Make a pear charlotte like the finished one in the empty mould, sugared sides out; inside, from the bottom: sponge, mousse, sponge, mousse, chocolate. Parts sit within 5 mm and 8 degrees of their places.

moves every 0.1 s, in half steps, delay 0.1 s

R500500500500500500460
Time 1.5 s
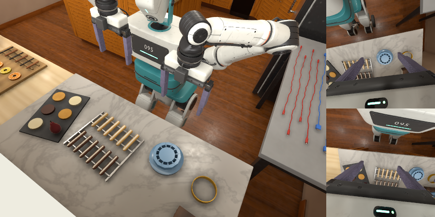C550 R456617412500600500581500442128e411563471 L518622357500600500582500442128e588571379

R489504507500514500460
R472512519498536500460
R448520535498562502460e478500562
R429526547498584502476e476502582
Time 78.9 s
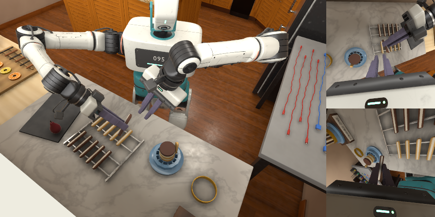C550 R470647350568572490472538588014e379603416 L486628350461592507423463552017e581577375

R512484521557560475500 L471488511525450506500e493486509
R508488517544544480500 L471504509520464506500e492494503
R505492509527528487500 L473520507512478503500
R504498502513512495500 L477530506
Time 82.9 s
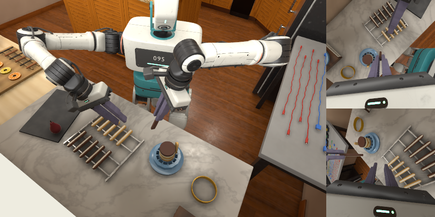C550 R465648355552585499415552495027e382603412 L499631349477597504470489595009e584580373

R498516500462418514500 L537500494487558489500
R498516498464416515500 L537500492489558487500e502504498
R498516498469414513500 L537500492491558487500e500502498
R498516500473414511500 L537498494491560487500e502504498
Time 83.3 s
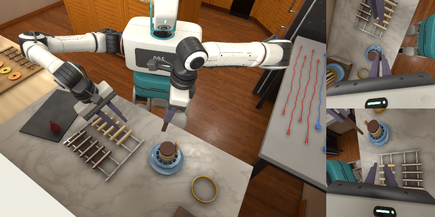C550 R464652355540591504440530426027e387604404 L509631347488599502519500598009e585581372

R498516500473412509500 L537498494493560487500e502506496
R498516500475412508500 L533508493495554487500
R498516500479412508500 L523530490497544490500
R498516498483410506500 L511548489499530492500
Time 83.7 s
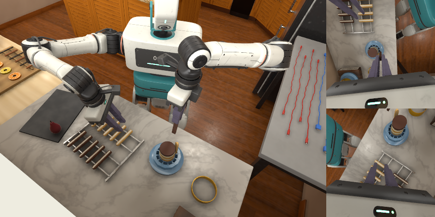C550 R464655355530595509490512401027e390606400 L515632346497600501555501584009e586583371

R498516498485408505500e527504474 L501556490498514496500
R496522500488410503500 L493558491
R498534502490412503500 L491556493
R500548502492432501500 L491550493
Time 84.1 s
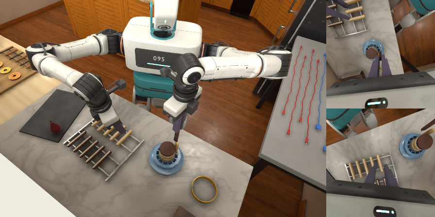C550 R463659354519597515556502417027e396608394 L516643344500600500566500575009e586588368

R502560502496464502500 L492540495
R502550502 L494524497
R502526502500498500500 L498512498
L500504500
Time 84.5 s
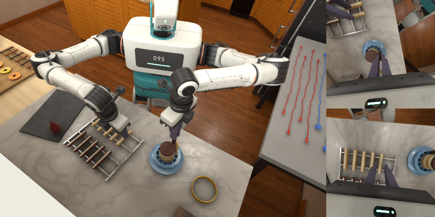C550 R464671355512598517580500439027e398614391 L514652342500600500566500575009e585591366

hold
R500500500
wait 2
R502520504 L500500498
R505540509 L500502496
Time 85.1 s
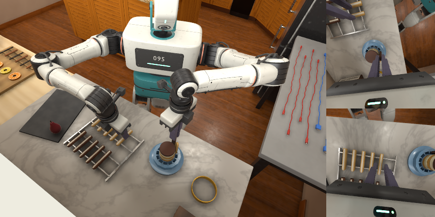C550 R464671355513598516580500439027e397614391 L514652342500600500566500575009e585592366

R505542509 L500506496
R506532505 L500508498
R504516502500502500500 L500510500e502498502
R502504502 L500510502
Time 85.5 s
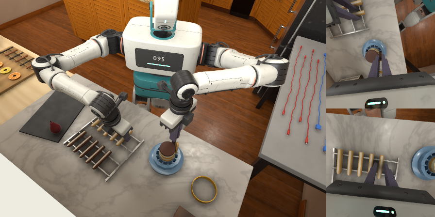C550 R465679356513598516579500439027e397618391 L515653342500600500566500575009e585592366

L500506500
hold
hold
hold
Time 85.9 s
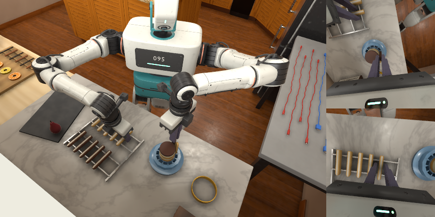C550 R465680357513598516579500439027e397618391 L514655342500600500566500575009e585592366

R500500500500500500483 L500510500
L500518502
L500518502
L500512500
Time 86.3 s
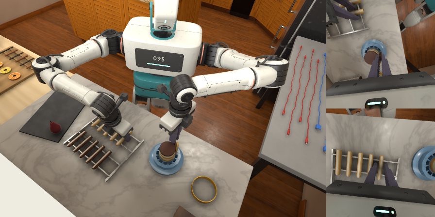C550 R465680357513598516579500439024e397618391 L514657342500600500566500575009e586593366

L500506498
hold
R500500500500500500496 L500502500
hold
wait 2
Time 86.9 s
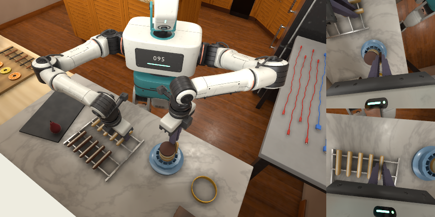C550 R465680357513598516579500439014e397618391 L514658342500600500566500575009e586593365

L500502500502500502508
hold
L500502500500500500500
hold
R498484498e502486500 L500494500
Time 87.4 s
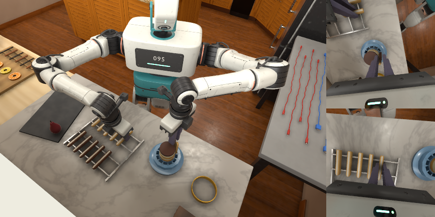C550 R465680357513598516579500439014e397618391 L515659342500600500566500575017e586594365

R498456496e502474502 L500482500
R498434496502516500500e499466506 L498468500500498500500
R500426496504548498500 L496454502500494502500
R502438496508574499500 L489452505502482504500
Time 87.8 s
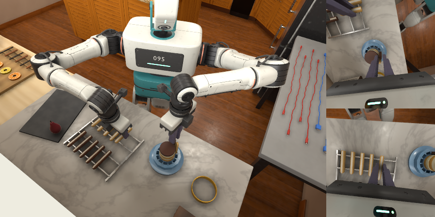C550 R465671356514598516576500435014e397613392 L514655342500600500565500576017e586592366

R506462499512588497500 L479460506503464508500
R508480499515594495500 L471470507505450511500
R506486499517596494500e473486530 L469476509507446511500
R506484499521596492500 L469478511507446511500e497482512
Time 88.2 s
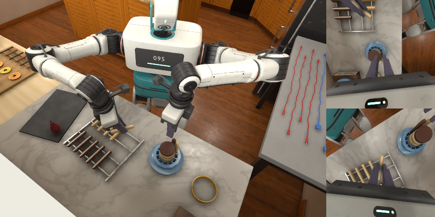C550 R466662356524596512523506403014e393609396 L510646343494600501545501590017e585588367

R508484499525594490500 L471480511507446511500e499480512
R506484499527594491500 L469478509509446511500
R506484499529592489500 L469478509511446511500
R506484499533592487500 L471480509511448511500
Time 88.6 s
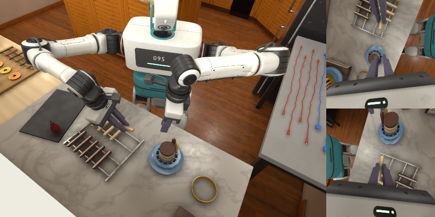C550 R467658355537593506454524415014e388606402 L504641345485599503504498600017e583585369

R506484499536590485500 L469480509513448511500
R506482499538588484500e481490530 L471480509515448511500
R506482499542586484500 L471478509515448510500
R506482499546586482500 L471478509517448510500e497482512
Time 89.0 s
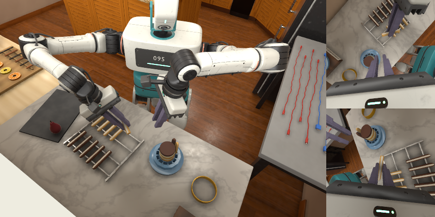C550 R469655355549587500417547471014e383605408 L497637347476597505466487593017e583582371

R506482499548584481500 L469478509519448510500
R506482499550582479500 L469478509519448510500
R506482499552580479500 L469478511519450510500
R506482499554578477500 L471478509521450508500
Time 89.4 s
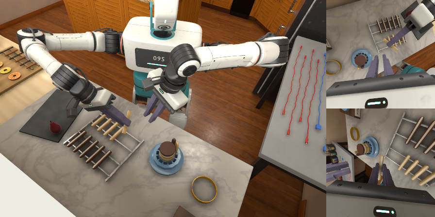C550 R470651355560580496429556543014e380604414 L490632349467594506434472569017e582579373

R506482501557576475500 L471480509523450508500
R506482499559572476500e490492525 L469480509523452508500
R506482499561570474500e492490523 L471482509523456508500
R506484501557560475500 L473494509520464506500
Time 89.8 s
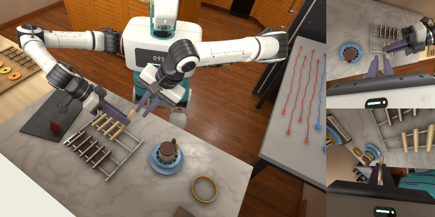C550 R471647354570571490478534592014e377603419 L483627351458590507416458535017e581576375

R502488500544546480500 L475514508510480503500
R500492498527528489500 L478528504504492502500
R502496498513510495500 L482532502
L486530503
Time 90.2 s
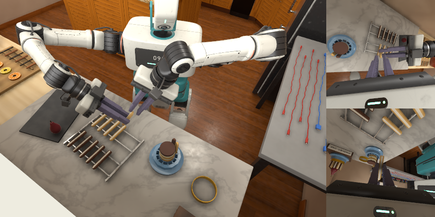C550 R472644354575564487516502599014e376603423 L478629353454588508413453515017e579576375

R500502502500500500500 L488524503e490500499
L492516501
hold
hold
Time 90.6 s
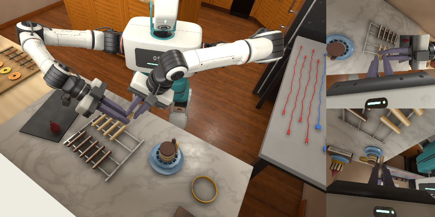C550 R472644354576564487517500599014e376603423 L475634353454588508413453515017e577576374

L500500500
hold
L500500500500500500490
L500500500
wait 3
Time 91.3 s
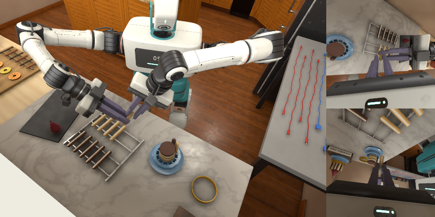C550 R472644354576564487517500599014e376603423 L475635353453588508413453515015e577576374

hold
hold
hold
R500500500500500500513
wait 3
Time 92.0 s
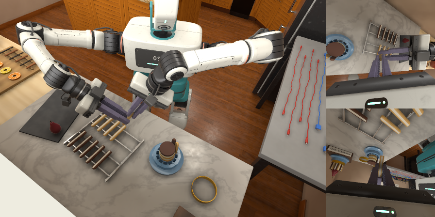C550 R472644354576564487517500599025e376603423 L475635353453588508413453515009e577576374

R490490501 L504496498
R469474505 L512492497
R460474502485486507500 L522488496498504498500
R467490493462460516500 L532486497492512497500
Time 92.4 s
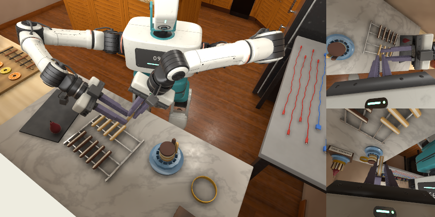C550 R469641355576564487517500599027e375603425 L476634353453588508413453515009e578576374

R475506484447442525500 L537488494486524495500
R482514480441436526500 L535496493483536490500
R484518480441432524500e515496469 L533500495479542488500
R484518480446430523500 L533500495479544488500
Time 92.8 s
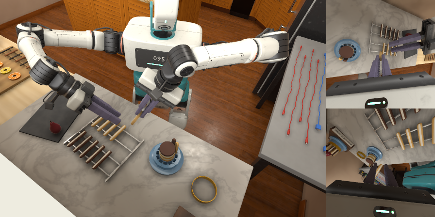C550 R463641352569572491477534591027e376604421 L484632352459591507415459534009e581577375

R484518480448428523500 L535500495481546488500
R484518480448426521500 L533500495481546488500
R484518480450426519500 L531500495481546488500
R484518480452424519500 L532500497483548486500
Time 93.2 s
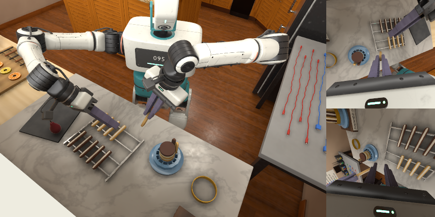C550 R459645348560580496430556545027e380604414 L491632351469595505430474566009e581578374

R484518480456422520500 L535500495485548487500e496498502
R484516480458420518500e523500468 L533500495487548487500
R484516480460418516500e525498468 L533498495489548487500
R484516480462416514500e525502468 L533498495489548485500
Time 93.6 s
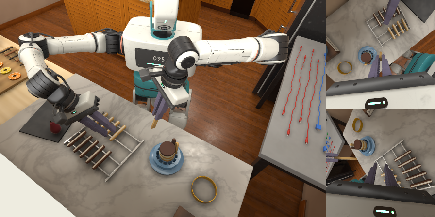C550 R456649343550587500415549478027e384605407 L498631350480598503457488590009e581578374

R484518480467416513500 L533500495491548485500
R484516480469414513500 L532500497493548485500
R484516480469414511500 L533504495493548485500
R484516480473412509500 L531510493495548487500
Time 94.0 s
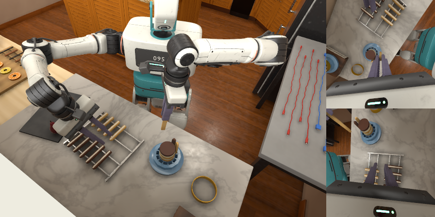C550 R452653339539592506446528421027e390607399 L506631349492600502492498600009e580579373

R482516480477412510500 L523526492497536490500
R484516478477410508500e533500471 L511542489499518494500
R484516480481410506500e533500475 L503550490
R482516482483410504500e535500471 L499552492
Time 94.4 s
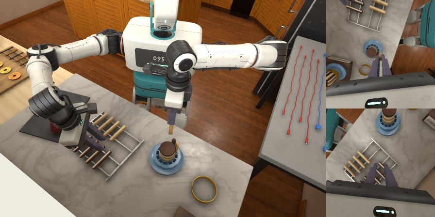C550 R449656334528596510508509401027e397608393 L510637347500600500519500598009e581582371

R484522480486410503500 L497550490500500500500
R486534483490410503500 L497546492
R489548487494430503500 L497538492
R496560496496464502500 L497530494
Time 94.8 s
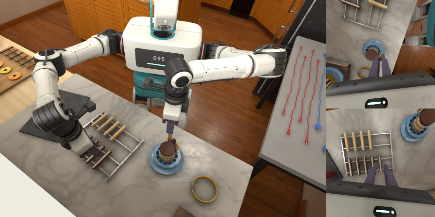C550 R445661330516597516569500428027e404610387 L510648345500600500519500598009e581586368

R500552500 L496520496
R500526502 L496510498e498496502
R500506500 Le500494504
R500500500
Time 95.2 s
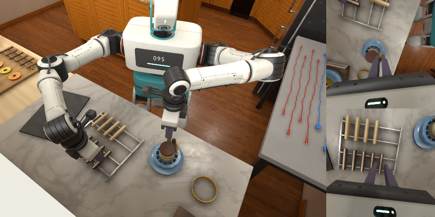C550 R445671330513598517580500440027e404614386 L509652344500600500519500598009e581587367

hold
hold
R504520504 L502502498
R507538509 L502504496498500500500
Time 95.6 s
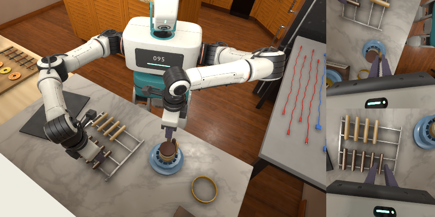C550 R445672330513598516579500439027e404614386 L509652344500600500519500598009e581587367

R507542509 L502506498
R505532507 L500506500
R502516504 L500510500
L500512500
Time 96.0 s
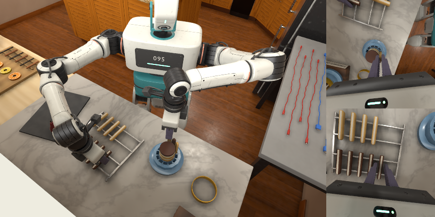C550 R446680332513598517579500439027e403618387 L510654344500600499519501598009e581588367

R500500500
L500502500
hold
hold
R500500500500500500483 L500508500
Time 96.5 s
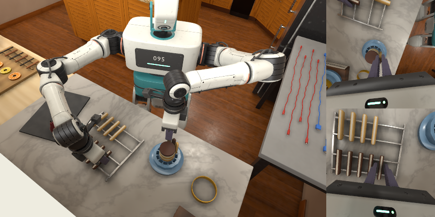C550 R446680332513598516579500439027e402618387 L510655344500600500519500598009e581588367

L500516500
L500518500
L500514500
L500508500
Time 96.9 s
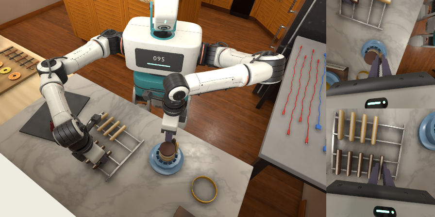C550 R446680332513598516579500439015e402618387 L510658344500600499519501598009e581589366

hold
R500502500500500500496
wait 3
L500504500502500500508
hold
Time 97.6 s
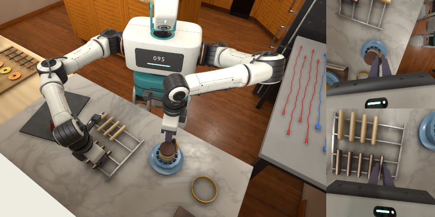C550 R446680332513598516579500439014e402619387 L510658344500600499519501598009e582589366

hold
hold
hold
hold
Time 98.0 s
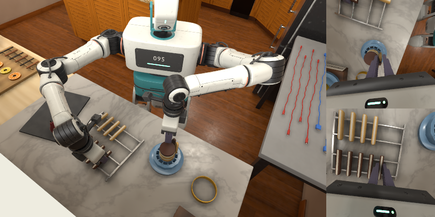C550 R446680332513598516579500439014e402619387 L510659344500600500519500598017e581590366

R500484498 L500496500
R498456496 L500488500
R502434498502518500500 L500476500
R507424507504548500500 L500464500
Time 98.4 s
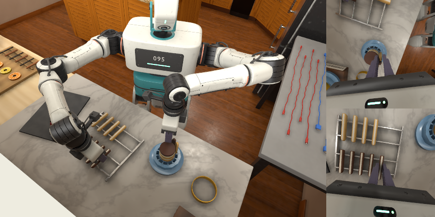C550 R446672331514598516576500435014e403615387 L510656344500600500519500598017e581589366

R515436513506574499500 L494458501500492502500
R521462516510588497500e471480525 L485454505501478506500
R522480518517594494500e472486523 L479460506503466510500
R522484518519596492500 L473470507505460513500
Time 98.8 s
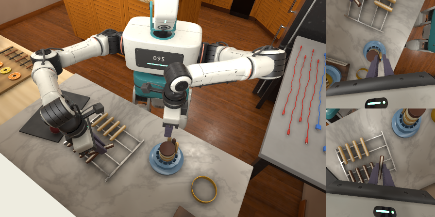C550 R449662334522597512532504405014e399611390 L508648344497600501508500600017e581586368

R522486518521596492500 L471476509505456513500
R522484518523596492500 L471478509507456513500
R522484518527594489500 L473476509509456513500e501484510
R522484518531594487500 L473476507509456513500
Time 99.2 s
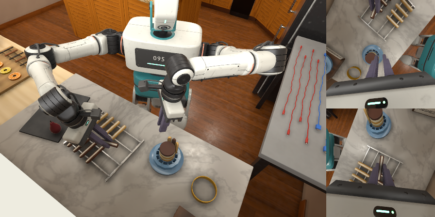C550 R454659338535594506462520410014e393609396 L502642346487599502475494597017e581584369

R520484520533592487500 L471478509511456513500
R520482518536590485500e475490532 L471478509511456511500
R522482518540588484500e477488532 L471476507513458511500
R522482518542588482500e479490530 L471476509513458511500
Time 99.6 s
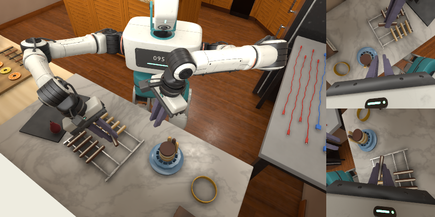C550 R459655342547588501418544463014e387608403 L495637348477597504445484582017e581581371

R522484518544586482500e479492532 L473478509515458511500
R522482518548584481500 L473478509517458512500
R520482518550582479500 L471476507517458512500
R520482520552580477500 L471476507517458512500
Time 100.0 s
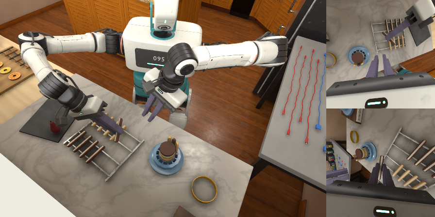C550 R464651347558581496425556535014e382606410 L489632350467594506424469558017e581579373

R520482520554578477500 L471476509519458510500
R522482518559576476500 L473476509521460510500
R522482518561572474500e487490529 L473484507519466510500e499488510
R520482518561570472500 L473498507513472507500e497490506
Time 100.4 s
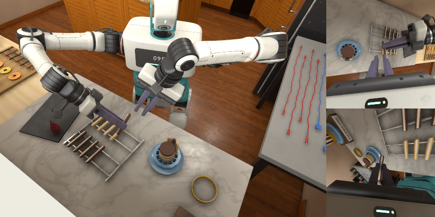C550 R469647351568572491472538588014e378605416 L483627352457590508414457527017e581577374

R516484518557560475500 L477510508510482505500e494498499
R513488513544544480500 L482520504
R509492507527528489500 L486526501
R504496502513512495500 L486528503
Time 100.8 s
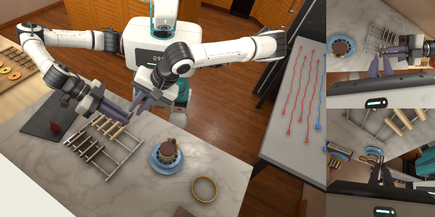C550 R472644354575565487514503599014e376603422 L478629353454588508413453514017e579576375

L488524503
L490518501
L494512501
hold
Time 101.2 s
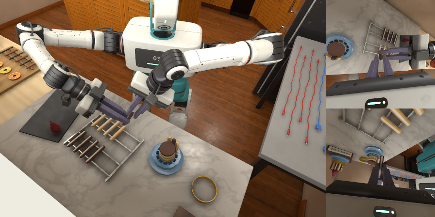C550 R472644354576564487517500599014e376603423 L475634353454588508413453515017e578577373

L500502500
hold
hold
L500500500500500500490
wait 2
